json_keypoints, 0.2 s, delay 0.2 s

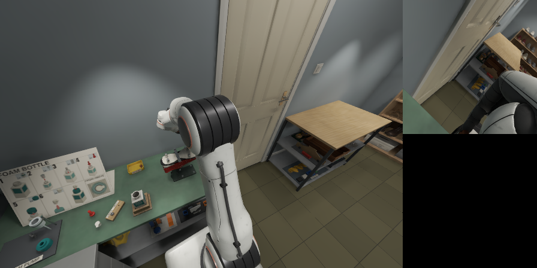R 599 -140 212, -1 -6 -100, 12 -99 5, 1, tips 22 50 176, 23 81 178, 10 64 89, -14 61 80, -31 59 72. Base. Camera 16 117 835, 67 -36 -65, -47 -88 0
{"arm": {"points": [600.3, -133.4, 331.9, 598.2, -129.7, 211.5, 600.8, -150.6, 212.7], "thumb": [22.5, 50.4, 176.4], "index": [22.6, 81.3, 178.0], "middle": [9.5, 64.2, 89.2], "ring": [-14.1, 60.6, 79.7], "little": [-31.2, 59.0, 71.9]}, "base": [0.0, 0.0, 0.000]}

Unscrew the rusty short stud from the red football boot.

{"arm": {"points": [597.8, -136.4, 331.5, 594.5, -134.1, 211.2, 605.9, -150.5, 212.2], "thumb": [23.1, 66.2, 171.0], "index": [25.1, 65.5, 172.4], "middle": [9.4, 64.3, 89.3], "ring": [-14.7, 60.2, 80.3], "little": [-30.1, 59.0, 72.6]}, "base": [0.1, 0.0, 0.000]}
